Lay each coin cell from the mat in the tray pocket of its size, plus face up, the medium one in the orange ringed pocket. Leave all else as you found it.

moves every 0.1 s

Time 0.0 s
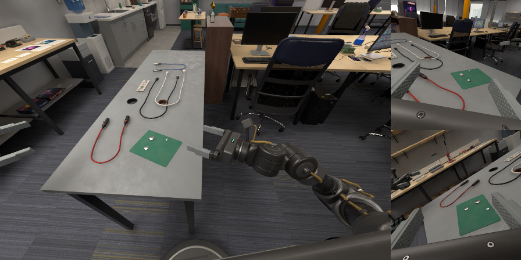C546 R499589331411507544545521587110e614619290 L373582324577507563562513423110e348594226 E492546

hold
E507501
E527503
E556505
E588508
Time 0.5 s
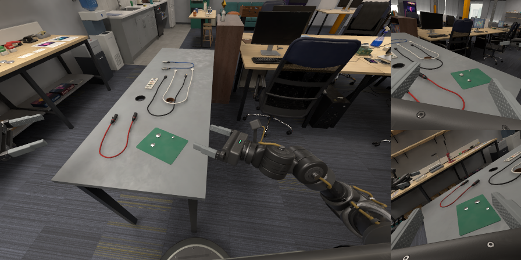C546 R508589330415507552552521582110e619619279 L382582335583507556555513417110e348594239 E498546

E617511
E640514
E656516
E663517
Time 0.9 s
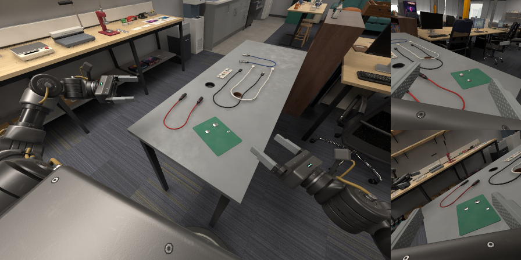C549 R558588312454507588587521544110e627618211 L452581381600507505504513401110e374593316 E529549

E662516
E651515
E631513
E603510
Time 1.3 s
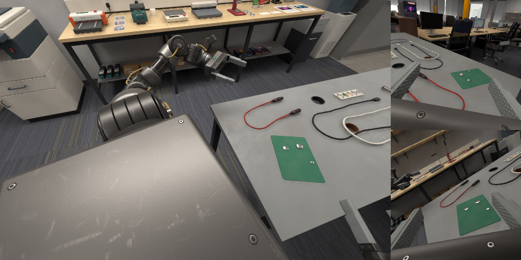C553 R594587260517507598596521482110e588617138 L553580380582507443443513419110e451592376 E566553

E570507
hold
hold
hold
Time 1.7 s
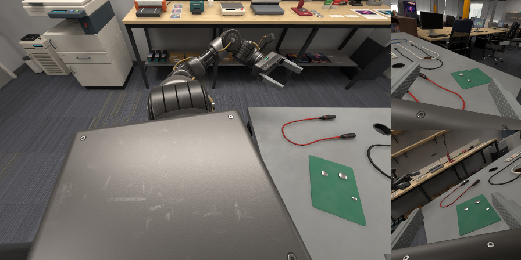C555 R598586237540507591589521459110e563616120 L586579363567507426426513435110e486592383 E580554

hold
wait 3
E496500
E480499
E455497
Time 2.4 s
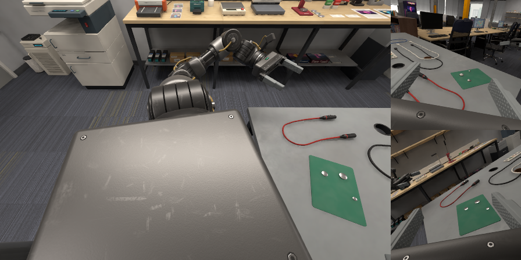C555 R598586238539507592589521461110e564616121 L584579364568507427426513434110e484592383 E579554

E425496
E396494
E370493
E349492
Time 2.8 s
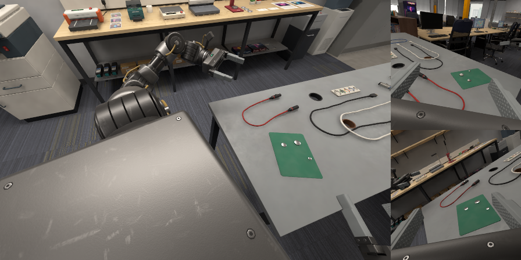C553 R589587274502507600598521496110e601617153 L529580386590507457456513411110e430592367 E557553

E335491
E329491
E330491
E338491
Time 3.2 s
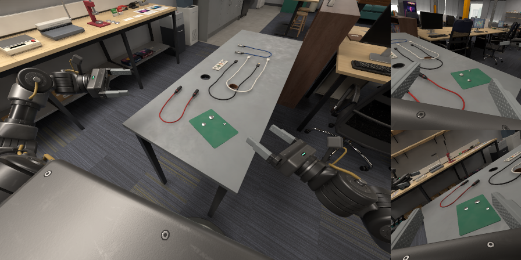C551 R548587319444507582582521554110e628617227 L434580375598507517516513402110e364593301 E522551

E352492
E374493
E401494
E432496
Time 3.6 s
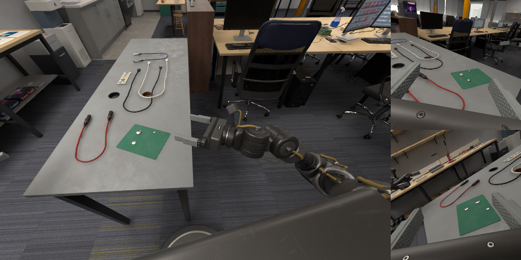C549 R484588330405507530531521593110e604618308 L360581304567507574573513433110e351593203 E483549

hold
hold
hold
hold
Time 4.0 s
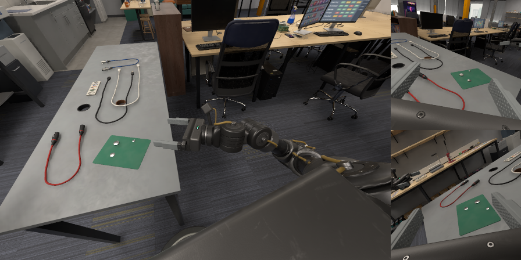C549 R471588327402507517518521596110e593618321 L351581285556507582581513443110e356593184 E476549

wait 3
R500499500 L500499500
R500494500e500494500 L500494500e500494500
R500487500e500487499 L500486500e500486500
R501479500e500479500 L500479500e500479500
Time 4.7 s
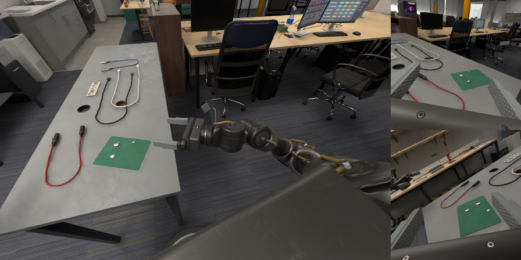C549 R471588327402507517518521596110e593618321 L351581285556507582581513443110e356593184 E476549

R501474499e499475504 L501474499e499477500
R500472500e499473506 L501472500e499476500
R500476500e500476503 L500476500e500477500
R500477500e500477501 L500477500e500478500
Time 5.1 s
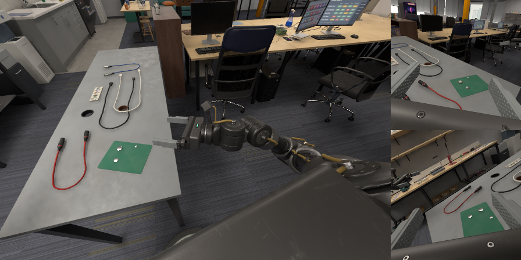C549 R471586327402507517518521596110e592616323 L351579285556507582581513443110e355593184 E476549

R500479500e500479499 L500479500e500479500
R500478500e500479500 L500478500e500479500
R500480500e500479499 L500479500e500479500
R500480500e501479499 L500480500e500479500
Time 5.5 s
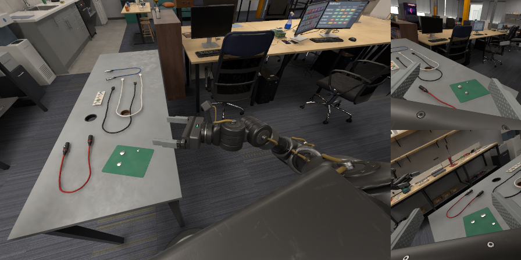C549 R471586327402507517518521596110e592616323 L351579285556507582581513443110e355593184 E476549

R500483500e501482495 L500483500e501480500
R501487500e501487493 L500488500e501484499
Re501495495
hold
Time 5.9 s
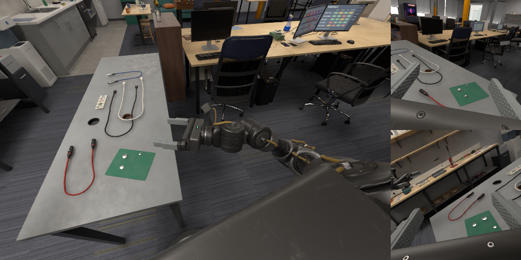C549 R471588327402507517518521596110e593618321 L351581285556507582581513443110e355593184 E476549

hold
hold
hold
B500500501
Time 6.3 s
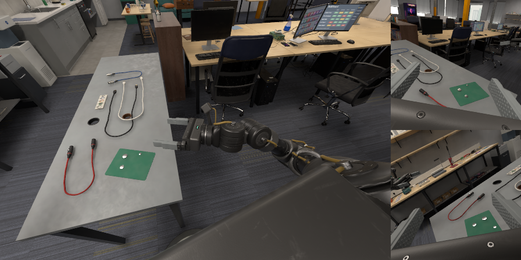C549 R471588327402507517518521596110e593618321 L351581285556507582581513443110e356593184 E476549

B500500505
B500500512
B500500520
R499500499 B500500528
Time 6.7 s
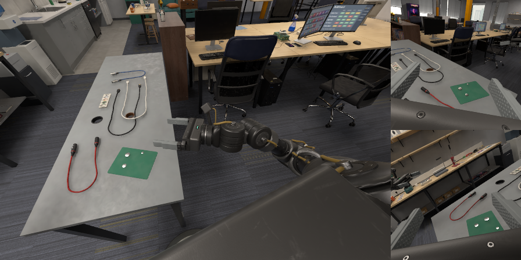C549 R471588327402507517518521596110e592618321 L351581285556507582581513443110e356593182 E476549

L499500498 B500500535
R499500499 B500500541
B500500547
B500500553
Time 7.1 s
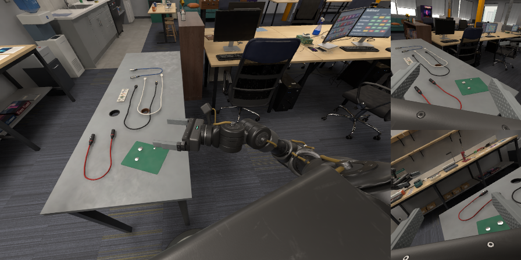C549 R471588327402507517518521596110e592618321 L351581285556507582581513443110e356593183 E476549

L500499499 B500500559
B500500564
R499499499 B500500569
B500500573
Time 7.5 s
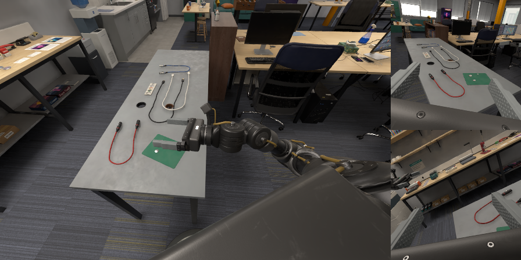C549 R471588327402507517518521596110e592618321 L351581285556507582581513443110e356593183 E476549

B500500577
B500500580
L500500499 B500500583
B500500585
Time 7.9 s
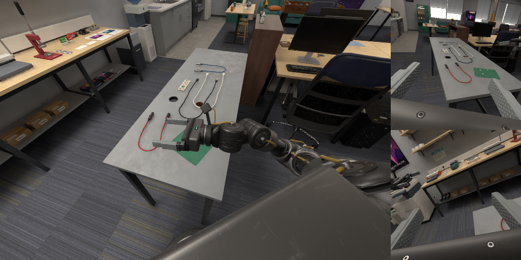C549 R470588327402507517518521596110e592618321 L351581285556507582581513443110e356593183 E476549

B500500587
B500500587
B500500587
L501499500 B500500588
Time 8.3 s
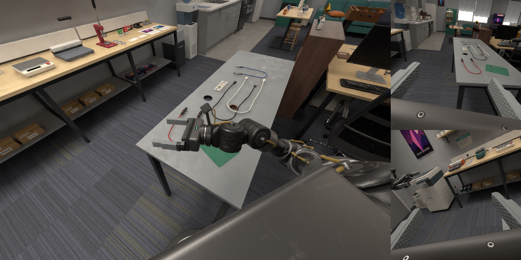C549 R470588327402507517518521596110e592618321 L351581285556507582581513443110e356593183 E476549

B500500587
B500500585
B500500581
B500500579
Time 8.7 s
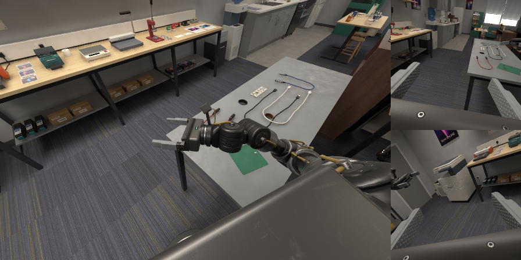C549 R470588327402507517518521596110e589618323 L351581285556507582581513443110e357593179 E476549

B500500575
B500500571
B500500566
B500500561
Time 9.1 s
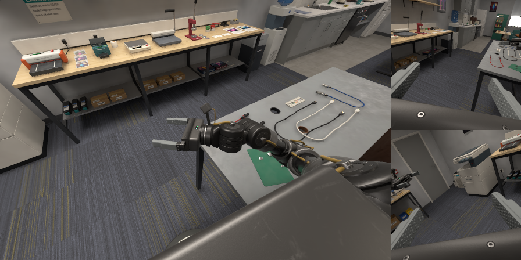C549 R470588327402507517518521596110e592618321 L351581285556507582581513443110e356593183 E476549

L501500501 B500500556
B500500549
R501500501 B500500543
L501499501 B500500536
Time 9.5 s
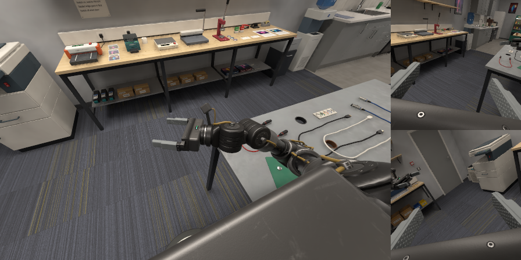C549 R471588327402507517518521596110e592618321 L351581285556507582581513443110e356593183 E476549

B500500530
R501500500 B500500523
B500500515
R502500500 L501500501 B500500508
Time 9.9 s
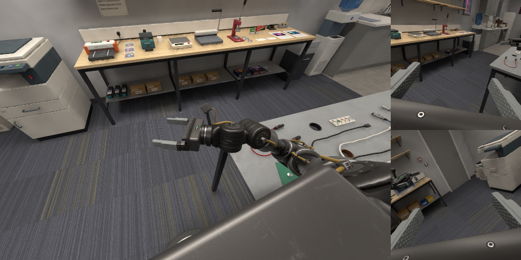C549 R471588327402507517518521596110e592618321 L351581285556507582581513443110e356593183 E476549

hold
hold
hold
hold
hold
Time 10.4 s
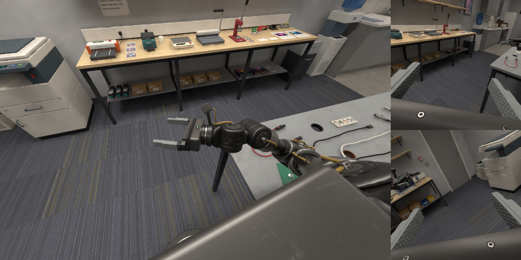C549 R471588327402507517518521596110e593618321 L351581285556507582581513443110e356593183 E476549

B502500500
B508500500
B516500500
B524500500
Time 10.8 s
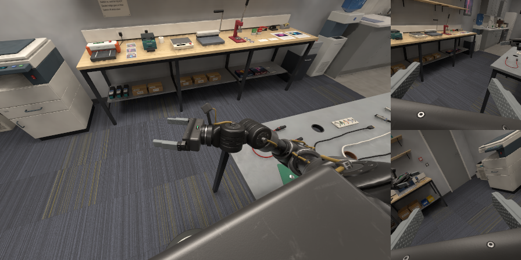C549 R471588328402507517518521596110e592618322 L351581285556507582581514443110e355593185 E476549

B531500499
B538500499
B545500499
B552500499
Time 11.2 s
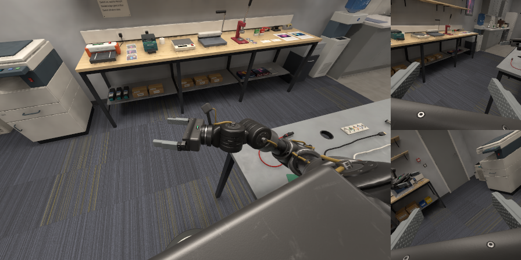C549 R471588327402507517518521596110e591618324 L351581285556507582581513443110e354593186 E476549

B557500499
B563500499
B567500499
B571500499
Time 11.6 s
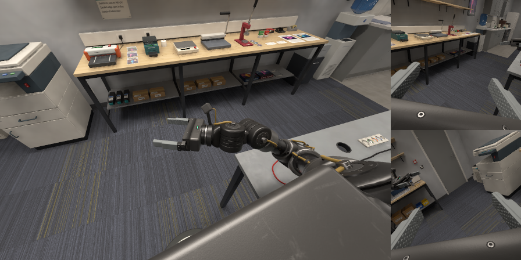C549 R471588327402507517518521596110e593618321 L351581285556507582581513443110e356593184 E476549

B573500499
B573500498
B573500498
B574500498
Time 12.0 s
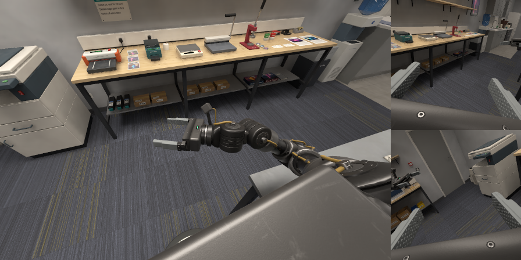C549 R471588327402507517518521596110e593618321 L351581285556507582581513443110e356593183 E476549

B573500499
B570500499
B568500499
B563500498
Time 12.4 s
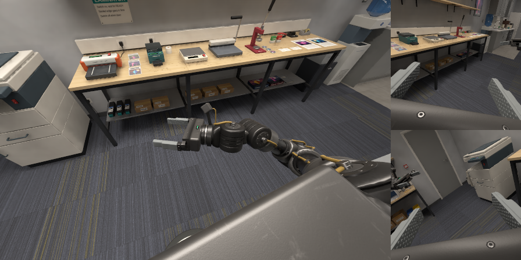C549 R471588327402507517518521596110e593618320 L352581285556507582581513443110e356593183 E476549

B560500499
B554500499
B547500499
B541500499
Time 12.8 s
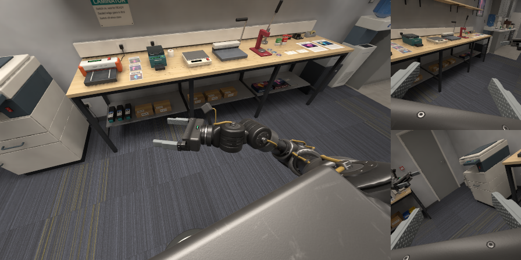C549 R471588327402507517518521596110e593618320 L352581285556507582581513443110e356593183 E476549

B533500499
B526500499
B518500500
B511500500
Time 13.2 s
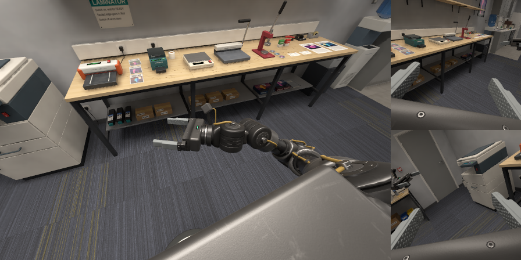C549 R471588327402507517518521596110e593618320 L352581285556507582581513443110e356593183 E476549

hold
B503500497
B505500492
B509500487
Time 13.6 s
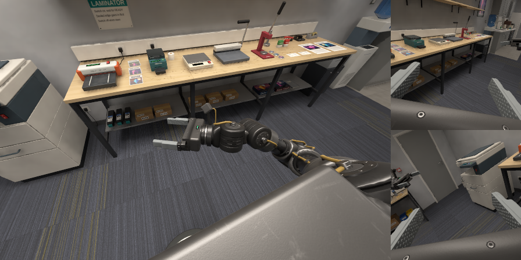C549 R471588328402507517518521596110e592618322 L351581285556507582581514443110e355593184 E476549

B512500482
B516499477
Re510485510 L501500501 B520499472
B523499469
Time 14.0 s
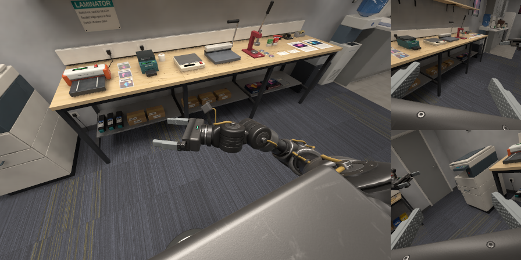C549 R471588327402507517518521596110e594616323 L352581285556507582581513443110e356593184 E476549

R502501502 B526499466
L500500502 B529499460
Re503496503 B532498456
B535498451
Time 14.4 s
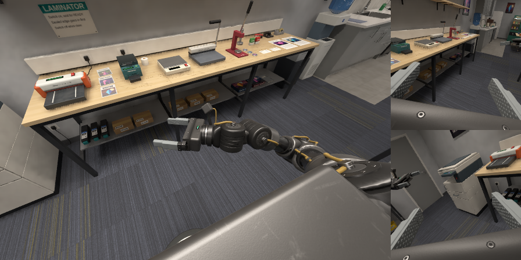C549 R471588327402507517518521596110e596614324 L352581286556507582581513443110e356593184 E476549

B538498449
Re502496502 B540498446
B543497441
R501500501 B546497437
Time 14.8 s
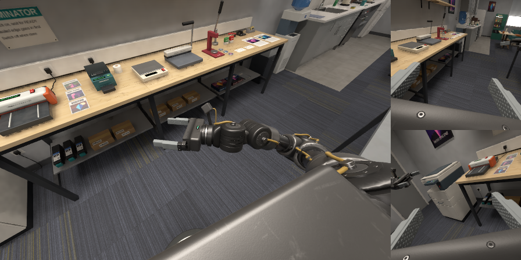C549 R471588327402507517518521596110e597612325 L352581286556507582581513443110e356593184 E476549

Re502497502 L501500502 B548497435
B551497431
B553496427
Re502497502 B554496425
